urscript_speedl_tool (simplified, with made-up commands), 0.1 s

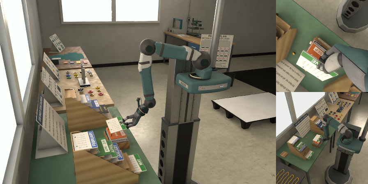R -87 781 1334, -96 22 -18, 19 97 13, 0, tips 15 38 123, 21 52 124, 5 53 125. Base. Camera 1750, 1 38 92, 100 -2 0

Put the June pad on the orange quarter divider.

speedl(in_tool([-0.004, 0.026, 0.003, 0.00, 0.00, 0.00]), a=5)
rq_move(255)
set_thumb([0.000, 0.000, 0.000])
set_index([0.000, 0.000, 0.000])
set_middle([0.000, 0.000, 0.000])
set_base([0.000, 0.000, 0.00])
